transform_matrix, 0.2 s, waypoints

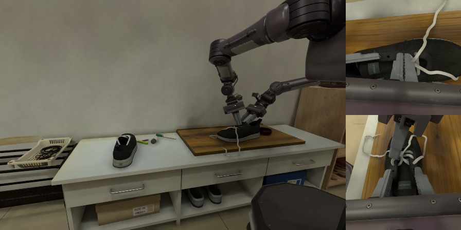R 489 32 530, -8 77 -64, 99 10 0, 41. L 470 87 525, -33 -25 -91, 9 95 -29, 1. Base. Camera -331 704 808, 94 -25 -25, -25 -97 2
right matrix: -0.069 0.995 -0.078 0.489 0.633 0.104 0.767 0.032 0.771 0.004 -0.637 0.530; gripper: 0.041
left matrix: -0.939 0.085 -0.334 0.470 0.176 0.952 -0.251 0.087 0.297 -0.294 -0.908 0.525; gripper: 0.001
base: 0.000 0.000 0.000

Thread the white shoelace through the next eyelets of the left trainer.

right matrix: -0.068 0.995 -0.076 0.490 0.639 0.102 0.763 0.030 0.766 0.003 -0.642 0.529; gripper: 0.040
left matrix: -0.913 0.302 -0.276 0.461 0.345 0.931 -0.123 0.096 0.219 -0.207 -0.953 0.533; gripper: 0.000
